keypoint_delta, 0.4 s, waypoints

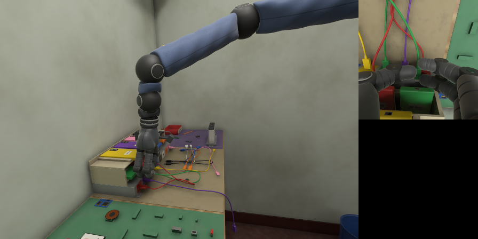R -125 329 571, -10 99 2, -22 0 -98, 2, tips 0 -14 159, 15 8 161, -15 13 160. Base. Camera 1200, -1 23 97, 100 5 0

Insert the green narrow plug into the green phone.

R484502502498499498500500507t500519488i500483489m500484491 B500500500
